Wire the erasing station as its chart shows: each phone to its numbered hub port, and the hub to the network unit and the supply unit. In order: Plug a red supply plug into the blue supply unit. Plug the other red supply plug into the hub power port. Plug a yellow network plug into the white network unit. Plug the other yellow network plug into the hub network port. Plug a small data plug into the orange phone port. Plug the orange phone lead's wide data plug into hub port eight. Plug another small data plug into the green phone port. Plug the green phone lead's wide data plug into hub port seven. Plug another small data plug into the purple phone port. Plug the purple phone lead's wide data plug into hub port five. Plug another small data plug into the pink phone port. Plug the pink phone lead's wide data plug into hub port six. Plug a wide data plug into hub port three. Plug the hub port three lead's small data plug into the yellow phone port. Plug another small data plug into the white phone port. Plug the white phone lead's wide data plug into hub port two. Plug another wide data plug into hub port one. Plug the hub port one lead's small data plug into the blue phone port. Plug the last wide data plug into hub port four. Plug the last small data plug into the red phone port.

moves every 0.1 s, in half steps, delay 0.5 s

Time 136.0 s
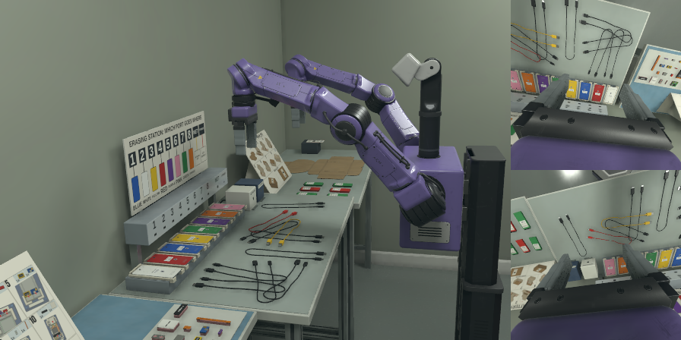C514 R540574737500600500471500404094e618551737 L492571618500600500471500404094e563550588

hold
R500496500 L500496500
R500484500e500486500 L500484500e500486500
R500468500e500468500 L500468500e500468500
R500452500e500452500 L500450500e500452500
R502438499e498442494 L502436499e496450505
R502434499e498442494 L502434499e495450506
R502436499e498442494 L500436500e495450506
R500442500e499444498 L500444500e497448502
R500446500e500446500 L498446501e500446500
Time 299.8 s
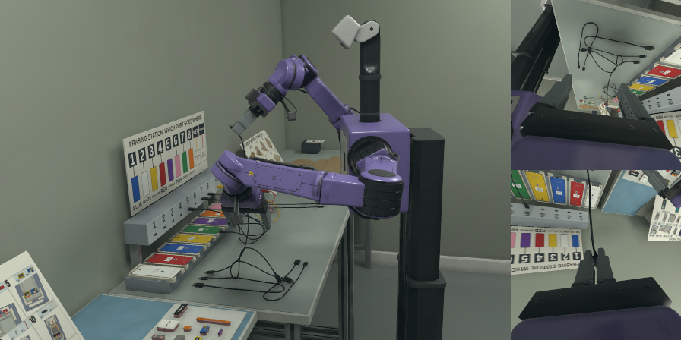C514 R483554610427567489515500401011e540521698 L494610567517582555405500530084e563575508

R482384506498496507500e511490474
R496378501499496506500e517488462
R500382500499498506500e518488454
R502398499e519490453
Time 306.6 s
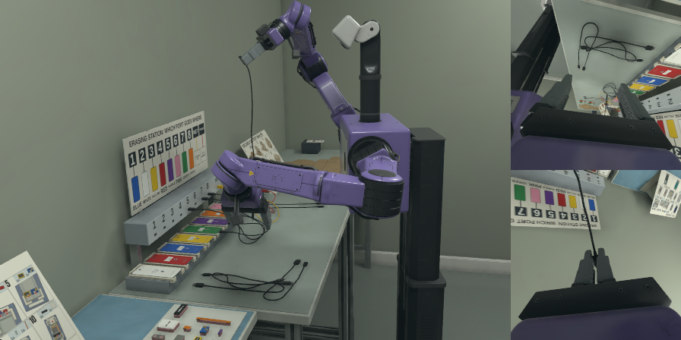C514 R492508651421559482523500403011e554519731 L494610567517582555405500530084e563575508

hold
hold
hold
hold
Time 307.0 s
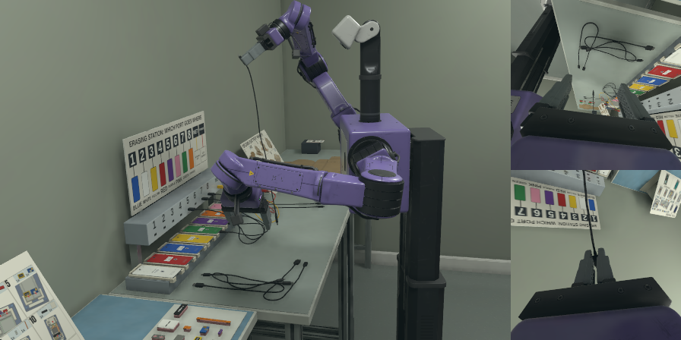C514 R492508651421559482523500403011e554519731 L494610567517582555405500530084e563575508

hold
hold
hold
hold
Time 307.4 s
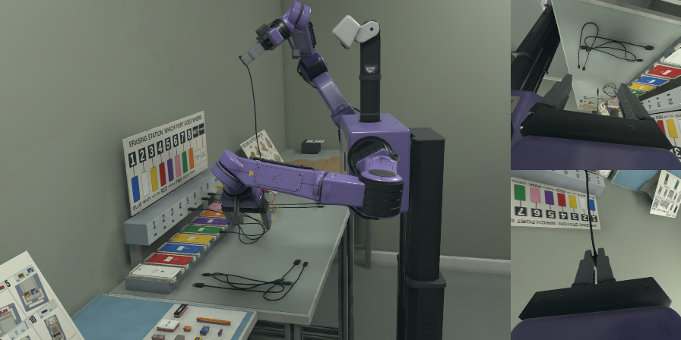C514 R492508651421559482523500403011e554519731 L494610567517582555405500530084e563575508

hold
hold
hold
R502512503500514497500
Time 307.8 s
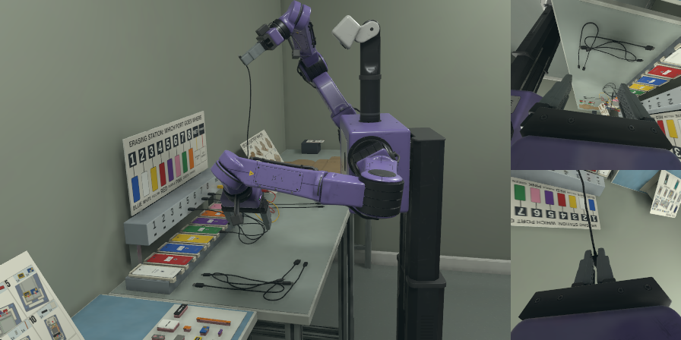C514 R492508651421559482523500403011e554519731 L494610567517582555405500530084e563575508

R504528509501528494500
R507546512501546492500
R511556514502558489500e535464453
R513562518500566487500e532464443
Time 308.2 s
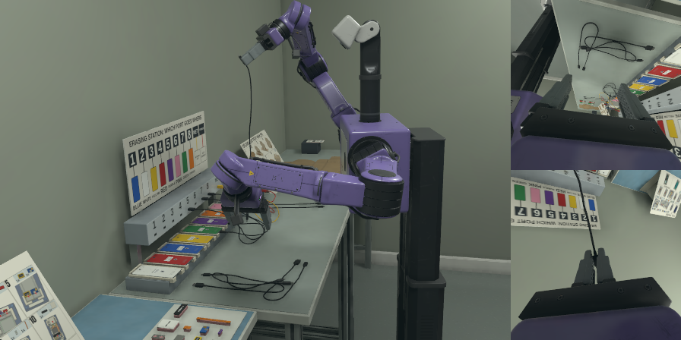C514 R492508651421559482523500403011e554519731 L494610567517582555405500530084e563575508

R514564519499570486500e519470438
R516564521496570485500e507478437
R514564519496568488500e507482437
R512562516496556491500e510486450
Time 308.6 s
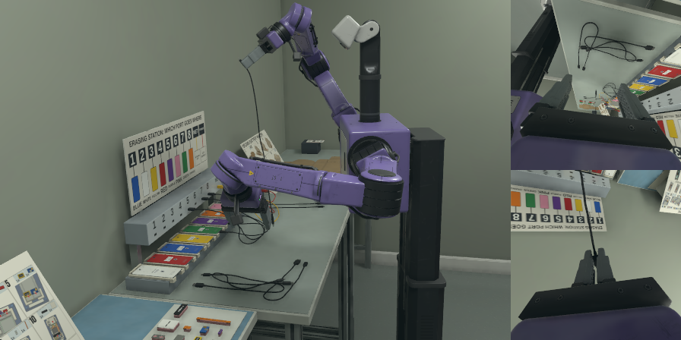C514 R492512652421561491510500401011e557516728 L494610567517582555405500530084e563575508

R510556510498540494500e511490464
R508546507499522496500
R505536504
R506538511498504497500
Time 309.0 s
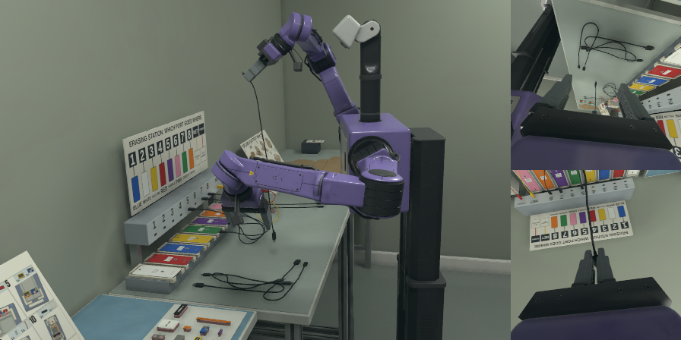C514 R494523655428567520473500404011e561511719 L494610567517582555405500530084e563574508

R511546522495502494500
R525560546490500487500e501514564
R540570570487500480500e507522592
R550576590483500475500e512532612
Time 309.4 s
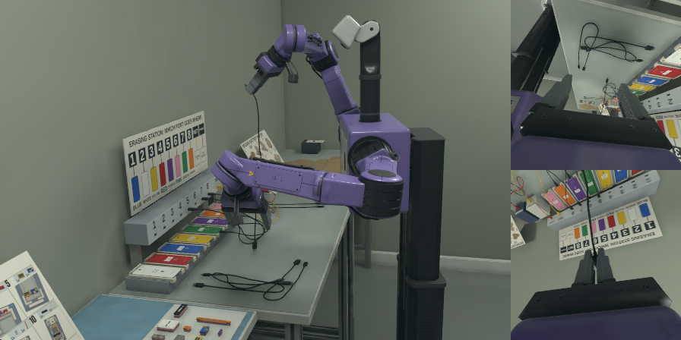C514 R496532656439570537448500414011e562509712 L494610567517582555405500530084e563575508

R555578596484500472500e517540615
R554580597484500472500e520550616
R553584593484500472500e520560613
R547590592484498472500e522574612
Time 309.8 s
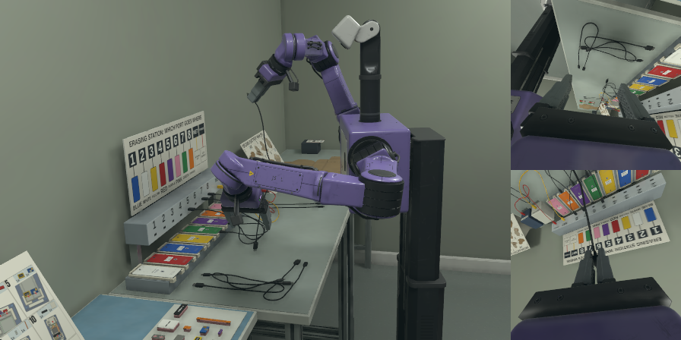C514 R498540659442572537447500415011e562510716 L494610566517582555405500530084e563575508

R544596592485496474500e522586609
R538604597488492474500e525600606
R535610599488490474500e530612603
R532612601488490474500e538626597
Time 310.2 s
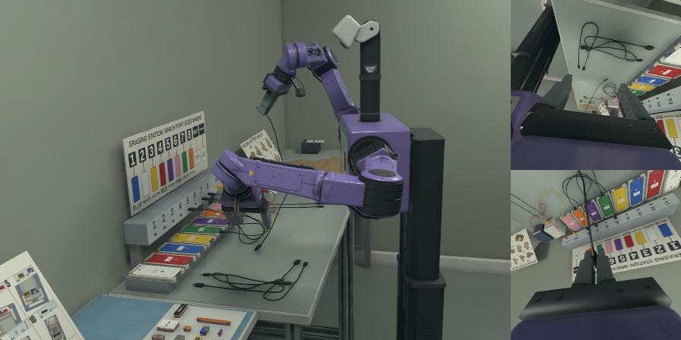C514 R506552674452583529447499415011e564516735 L494610567517582555405500530084e563575508

R531614604489490476500e549640588
R530616605490490477500
R530622605490488477500
R519628598490488477500
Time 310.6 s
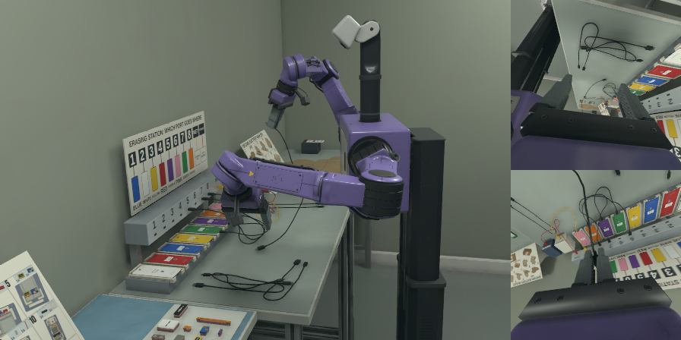C514 R513568690464591520449499414011e568529754 L494610567517582555405500530084e563575508

R508634590492488479500
R488638574493488480500
R473640561495488484500
R463640548496488485500
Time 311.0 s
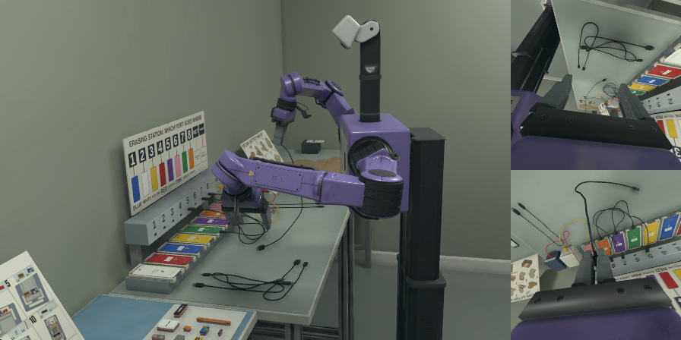C514 R518584704475596513454500411011e576552769 L494610567517582555405500530084e563575508

R460640540496488488500
R459636539496488488500
R456632538497488490500
R449614541498490494500
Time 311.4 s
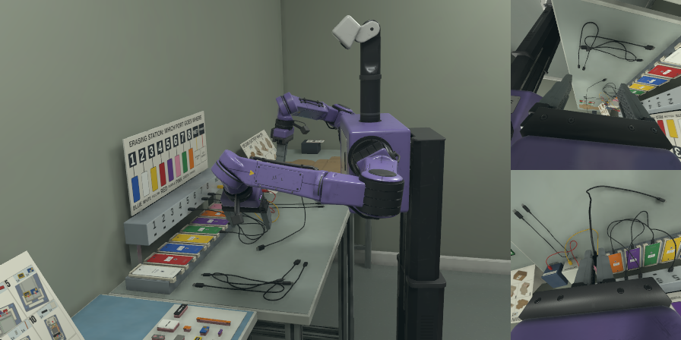C514 R520605720486599505460499409011e586574774 L494610567517582555405500530084e563575508

R441596542499494496500
R435574539
R434558535
R435546529
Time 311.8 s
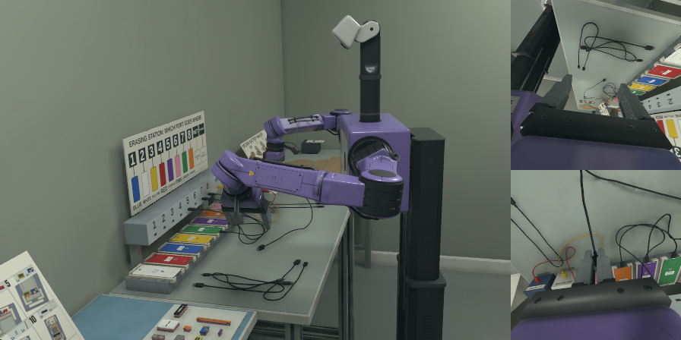C514 R515628728495600502466500406011e586577774 L494610567517582555405500530084e563575508

R437538525
R443532521
R450524517
R462514513
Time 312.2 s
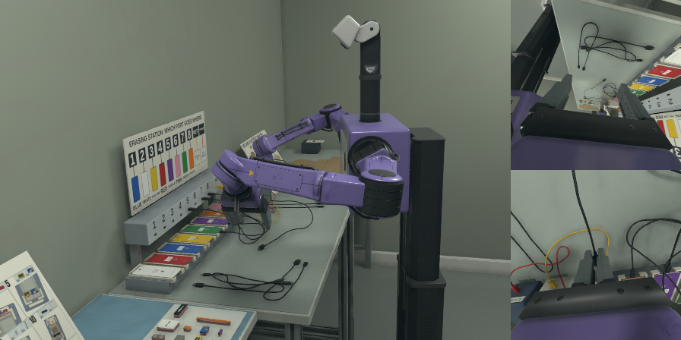C514 R505648735501600500470500405011e576571773 L494610567517582555405500530084e563575508

R470506510
R476500508
R480500507
R480500507
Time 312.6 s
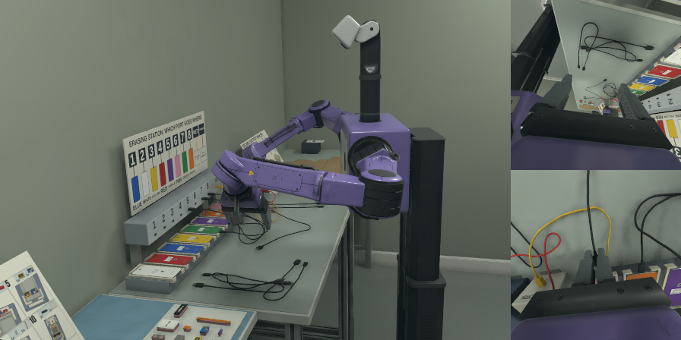C514 R495656739501600500470500405011e565567770 L494610567517582555405500530084e563575508

R479500506
R479500506
R478500507
R478500507
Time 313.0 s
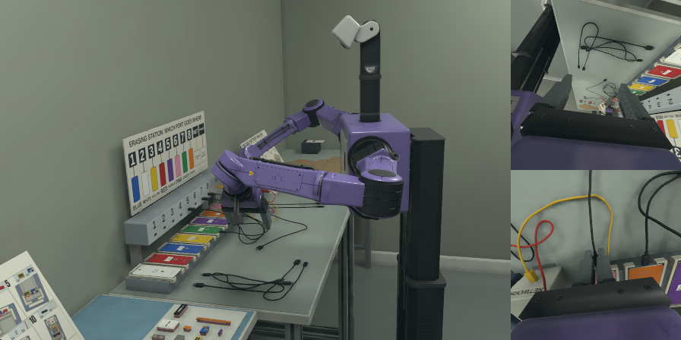C514 R490657741500600500470500405011e560566768 L494610567517582555405500530084e563575508

hold
R484502505501500504500
R488500504
hold
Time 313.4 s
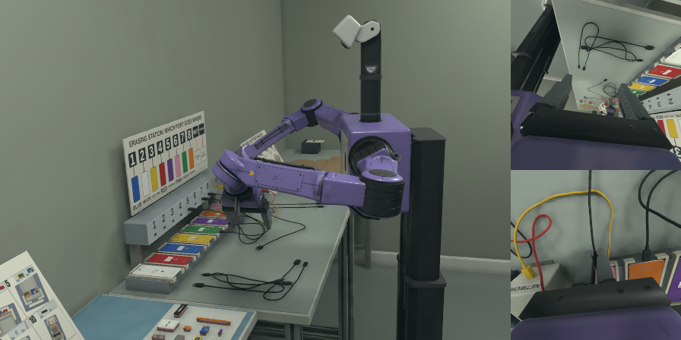C514 R488657742501600500470500405011e558566767 L494610567517582555405499530084e563575508

hold
R494500502
R497500500501500502510
R500500500501500502506
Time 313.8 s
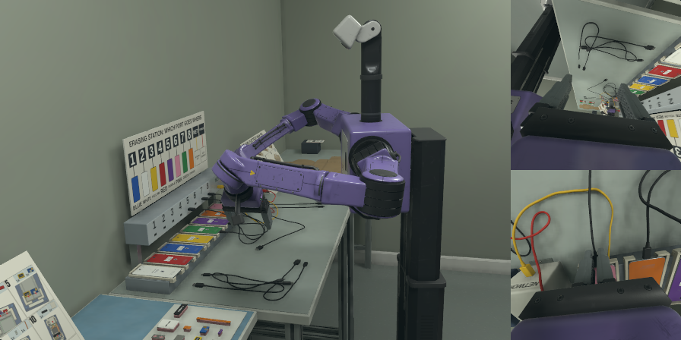C514 R487657742502600500470500405011e556566767 L494610567517582555405499530084e563575508

hold
hold
hold
R503494500
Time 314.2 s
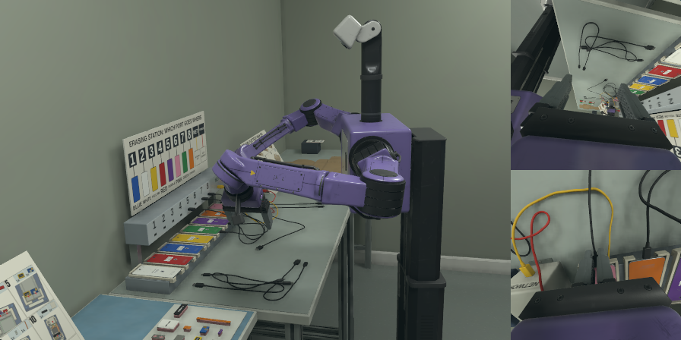C514 R487657742501600500470500404011e557566767 L494610567517582555405499530084e563575508

R502486499500500500523
R506472498500498500500
R517458492500494500500
R543448475500476503500e554508522
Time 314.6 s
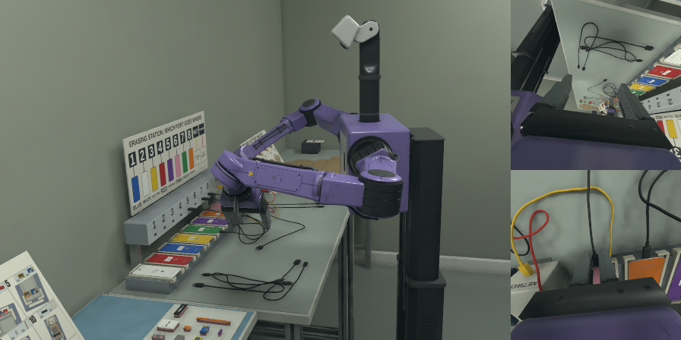C514 R486658742500600500470500404017e557566767 L493610567517582555405500530084e563575508

R567446449501456504500
R560460414501442504500
R539478383501436504500
R515494361501436504500
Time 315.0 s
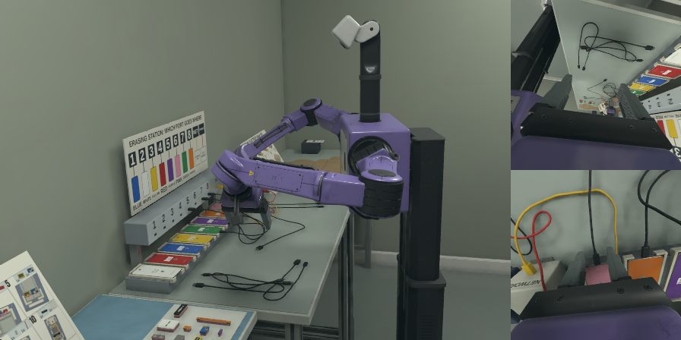C514 R487656742500600500470500404040e558565767 L494610567517582555405500530084e563575508

R503502352498436504500
R501504349498436504500e413472455
R504504349498436504500e406480446
R505504348496436505500
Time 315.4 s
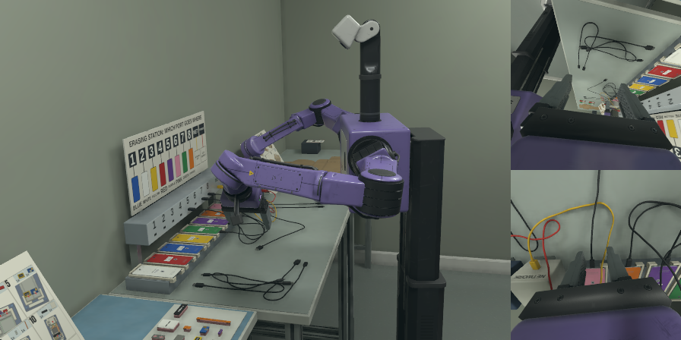C514 R495647735498600500489500401040e568566771 L494610567517582555405500530084e563574508

R503504348495436504500
R501504346495436504500e408492424
R500504347495438504500e412500416
R503512358495442504500e420510418
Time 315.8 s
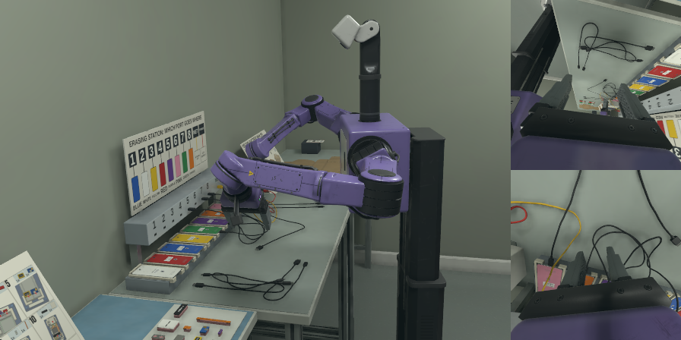C514 R497647712495600499526501403040e557561766 L493610567517582555405500530084e563574508

R503522375494448502500e431518422
R503534415494464502500
R501540454
R500530483
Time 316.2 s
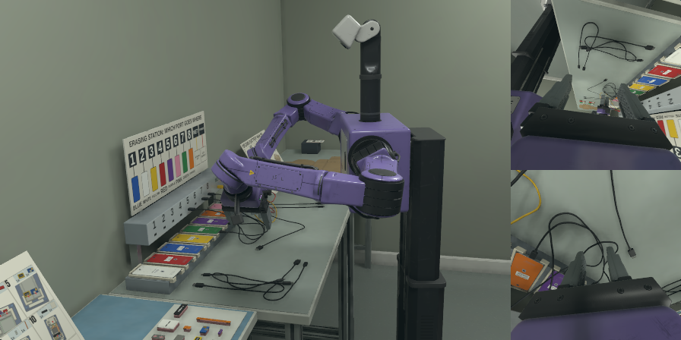C514 R497647687494600496558501419040e541558754 L494610567517582555405500530084e563574508

R499518496
hold
R500502500
hold
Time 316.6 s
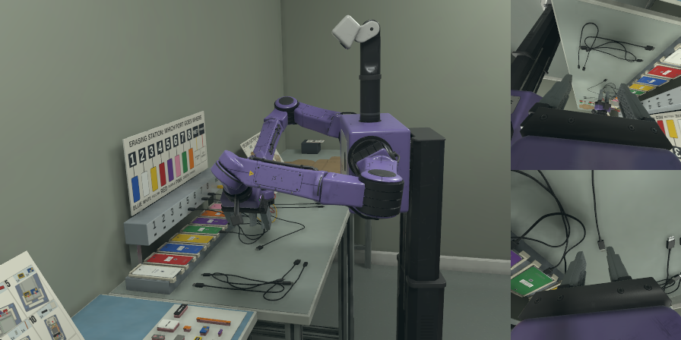C514 R498650666494600493580500440040e528560741 L494610566517582555405500530084e563575508

hold
R503522500500500500492
R504542499500498500500
R504560499e487532490
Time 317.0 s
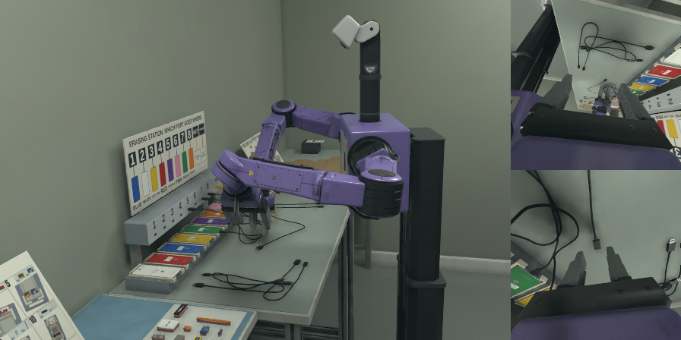C514 R497654664494599491582500442040e527562740 L494610567517582555405500530084e563575508

R502562499e487538490
R502552499e489534488
R502538499e494524495
hold
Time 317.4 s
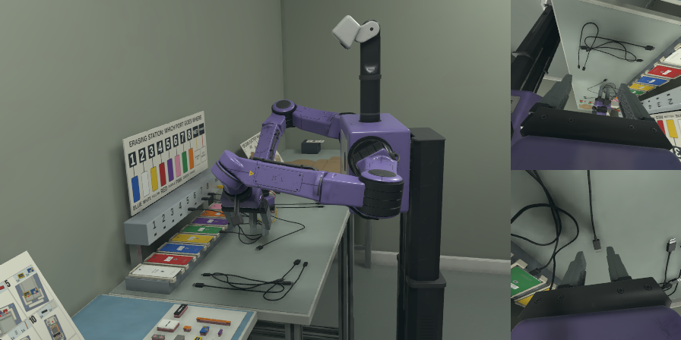C514 R497655664494599491582500442031e527563740 L494610567517582555405500530084e563575508

hold
R500502500
R500502500500500500468
hold
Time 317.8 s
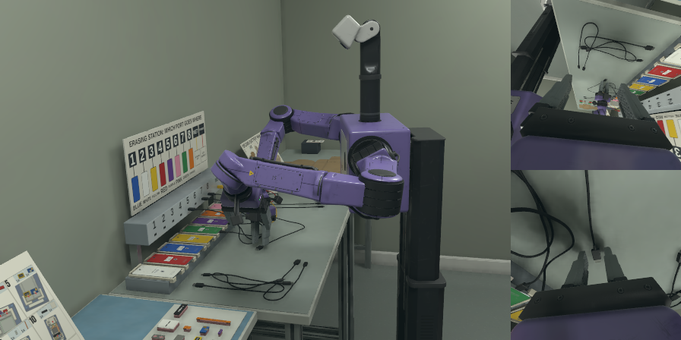C514 R498664664494599491582500443032e524568738 L494610567517582555405500530084e563574508

hold
hold
hold
hold
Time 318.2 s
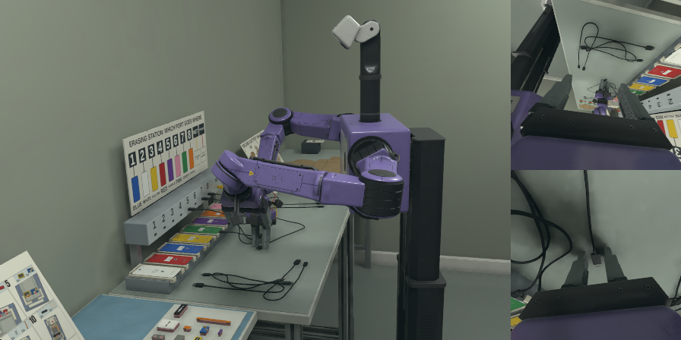C514 R498667664494599491582500443032e524570737 L494610567517582555405500530084e563575508

R500484500
R497464502
R492438503500502500500
R488422507500508500500e516458515
R470416517500528500500e520454517
R451418532500550500500e522454516
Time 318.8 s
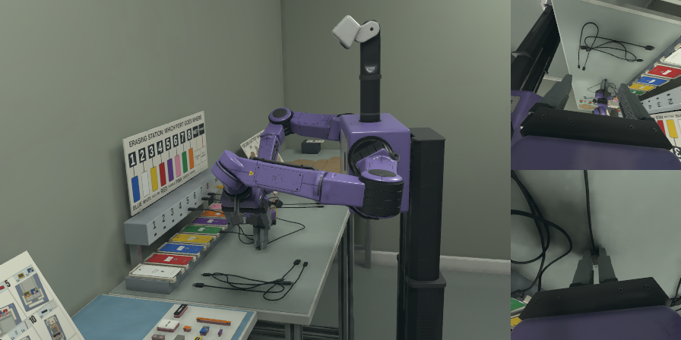C514 R498667664494599491582500443015e524570737 L494610567517582555405500530084e563575508

R437430545502570499500e520456513
R429438552502582499500e516458505
R425446554500586500500e513462500
R425448554501588502500e511462494
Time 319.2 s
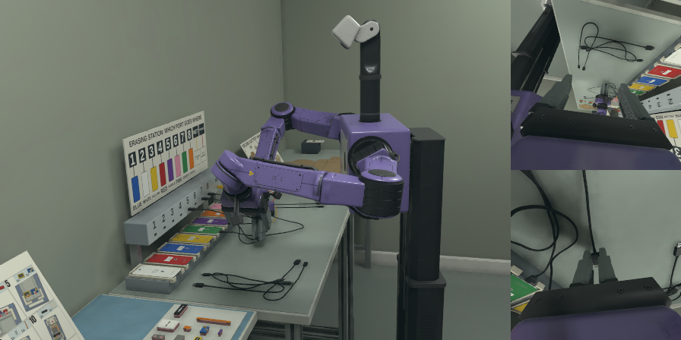C514 R497657665494599491581500441015e526565739 L494610567517582555405500530084e563575508

R427448556501588502500e508466491
R427448556501588502500e505468486
R421452555500584500500e498474481
R415458554500576500500e492482476
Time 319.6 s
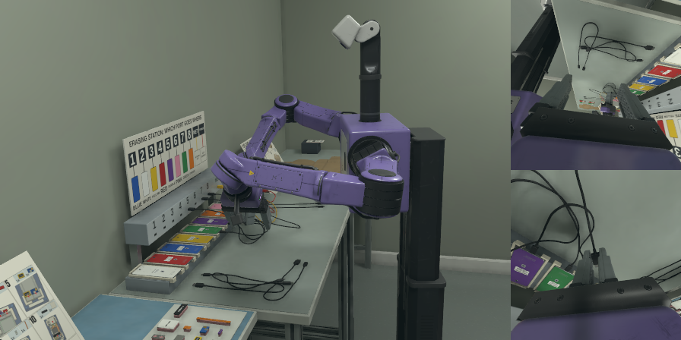C514 R487646672491599494552500415015e529557741 L494610567517582555405500530084e563574508

R415474547500558500500e484496472
R416488538501536502500e478510471
R423500531501518502500e474522472
R430506523
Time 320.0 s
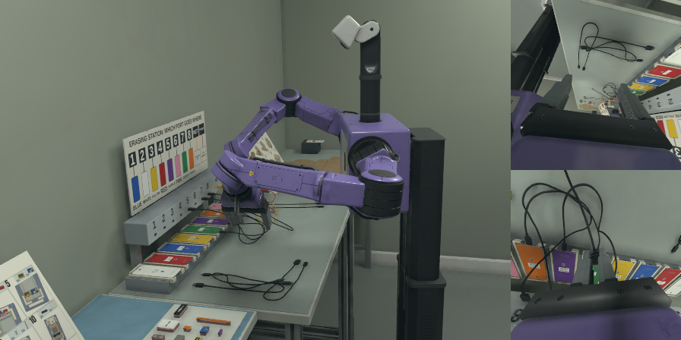C514 R474637681489599500504500400015e531552740 L494610567517582555405500530084e563575508

R442508519
R452508513
R466506511
R473502508
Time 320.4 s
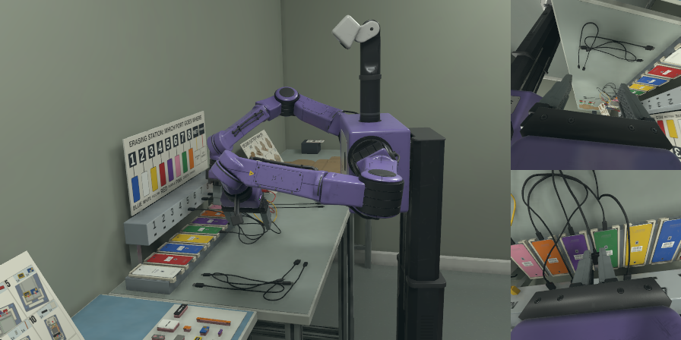C514 R460633688490599503472500404015e529550736 L494610567517582555405500530084e563575508

R479502508
R480500507
R480500507
R479500506
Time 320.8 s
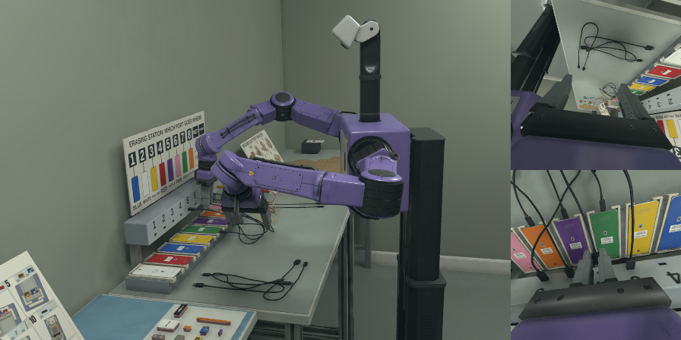C514 R452634691490599503470500404015e525554732 L494610567517582555405500530084e563575508

R476500508
R473500508
R476500508
hold
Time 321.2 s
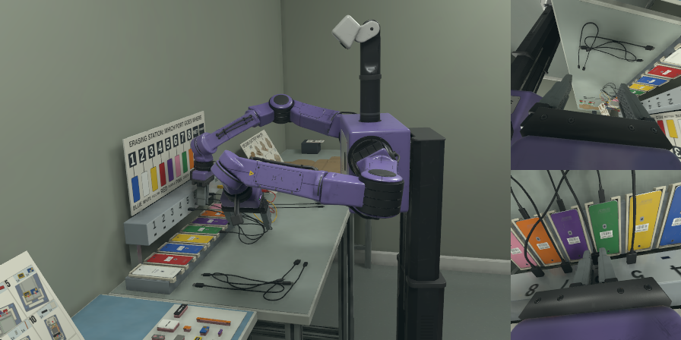C514 R447634693490599503471500404015e523556730 L494610567517582555405500530084e563575508

R485500506
hold
hold
hold
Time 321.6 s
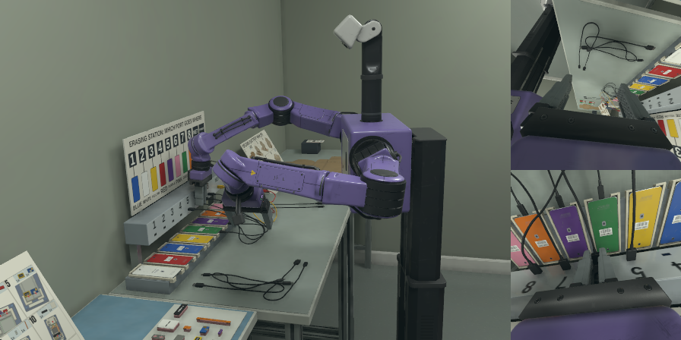C514 R446634693491600503471500404015e522558728 L494610566517582555405499530084e563575508

R492500503 L480512513496484501460
R498500501501500504511 L462524526491466502460
L444540542486442501477
R501500502 L433548551483428500500
R504494499 L431552555479418498500
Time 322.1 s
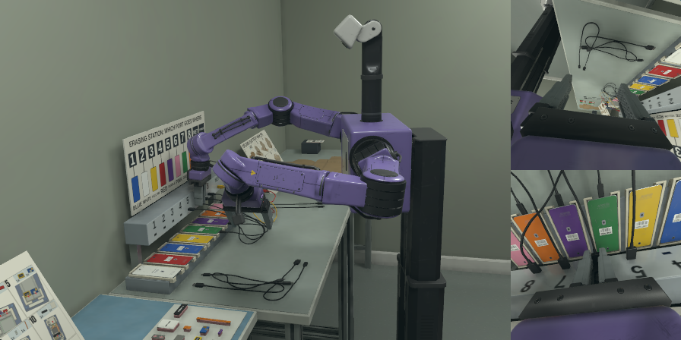C514 R445634693492600503471500404015e522558727 L494610566517582555405499530084e563575508

R507486500500500500540e503500508 L429552556479414498500
R515470496500496500540 L428554554478412497500
R525460493500488503528 L427554556481410494500
R562460486501464512500 L429554556481410492500
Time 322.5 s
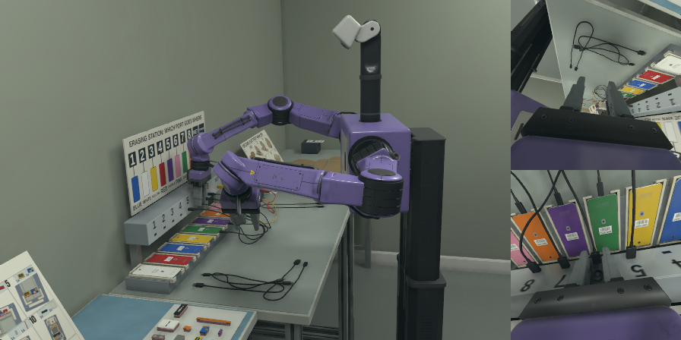C514 R445634693491600503471500404026e522557728 L491612569510584554402500519040e562574508

R600466482502440519500e569458591 L432554556483410490500e392396599
R628470503501422524500e598476626 L437554555483412488500e386410621
R634466531498412527500e624504647 L438554557486412485500e389430634
R630466562493410528500e651538654 L441558555489416486500e397456638
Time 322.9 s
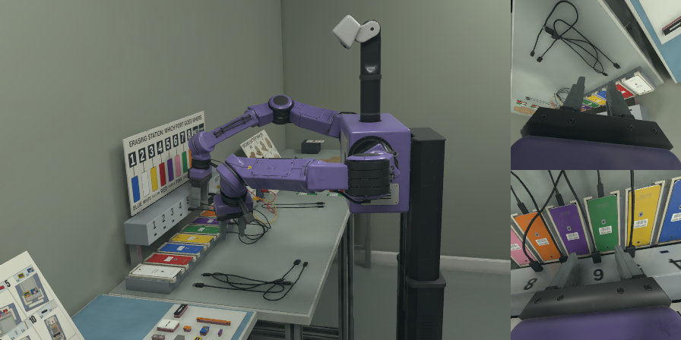C514 R446632693490599503471500404066e523556729 L478622579487590541405501468040e555563511

R626466577491410527500e674568647 L446564551492426486500
R624466584488410524500e692594628 L464562535496448491500
R626464583485412524500e698614596 L482554519
R628462583483412520500 L495536506
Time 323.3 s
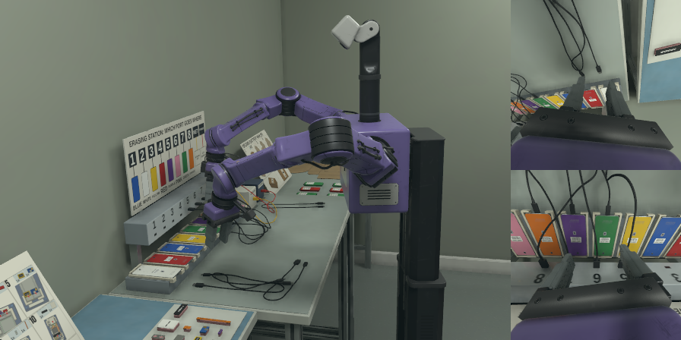C514 R458626691480598500498500400084e532550742 L466631587477595521433501426040e538546525

R630462582480412520500
R631464584478412517500
R626466583477416513500 L500502500
R603474570482438506500
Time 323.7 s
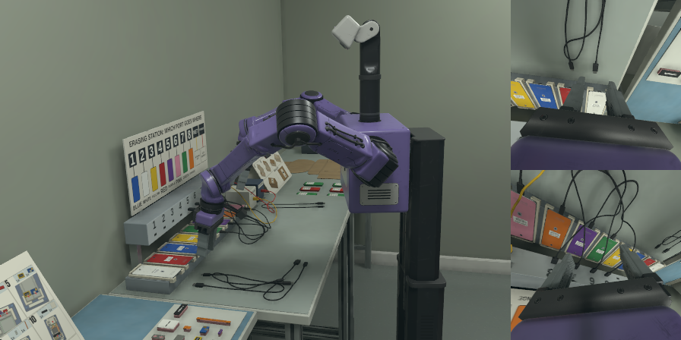C514 R479621703469593483547500412084e560559766 L457641596480598506469500405040e522541546

R575480553490462503500
R543490530
hold
hold
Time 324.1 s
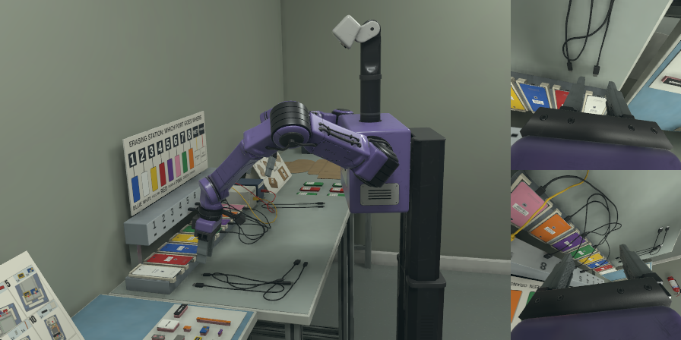C514 R501614716472587458584501445084e591580774 L457645596480598506474500403040e520543549

R501500502
hold
hold
B502500500
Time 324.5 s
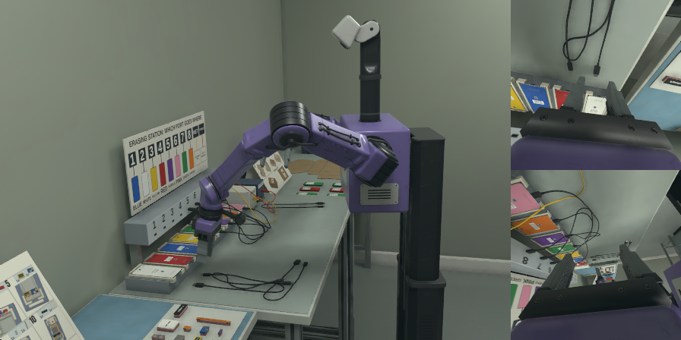C514 R515610726482582445595501470084e604590771 L457646596480598506474500403040e520543549

B508500500
B513500500
B510500500
L496504501499500498500
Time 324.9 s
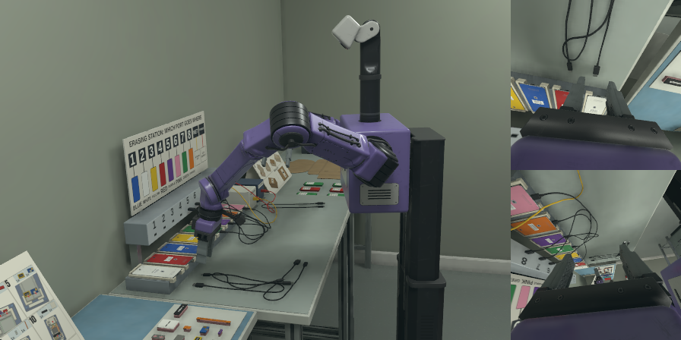C514 R516610727483582445596500471084e604590771 L457646596480598506474500403040e520543549

hold
hold
hold
L497500500
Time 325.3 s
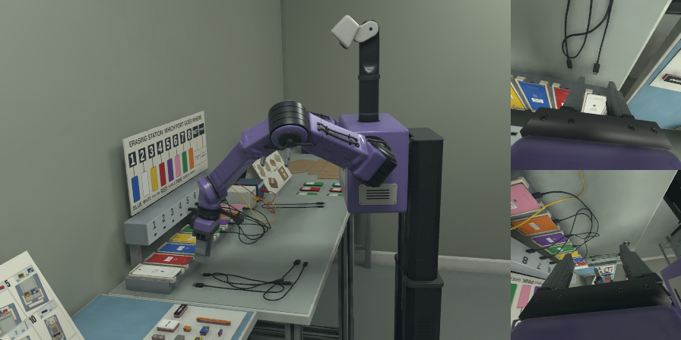C514 R514610727483582445596501471084e601590771 L455645596479598506474500403040e517543549

hold
hold
hold
hold
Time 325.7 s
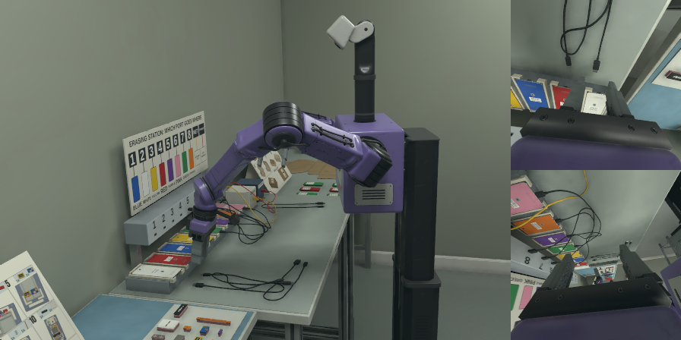C514 R512610727483582445596500471084e600590771 L453646597480598505474500403040e516543550

hold
hold
L498508501
L500514500
